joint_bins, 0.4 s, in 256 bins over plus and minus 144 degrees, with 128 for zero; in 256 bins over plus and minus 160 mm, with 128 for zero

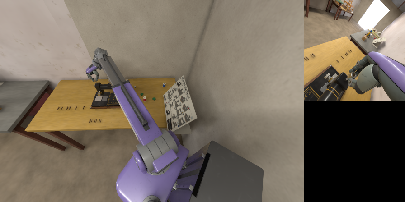R joints 23 96 232 37 -83 -71, 770 -185 1078, 2 2 -100, 68 73 3, 10, tips 15 35 121, 23 60 122, 6 59 123, -8 29 64, -17 31 57. Torso joints 697. Base. Head -55 52. Camera 0 109 1669, 35 -50 -79, -82 -58 0

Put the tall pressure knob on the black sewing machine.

128 127 124 129 129 127 0 128 128 128 128 128 128 128 128 128 128 128 128 128 128 128 128 128 128 128 128 128
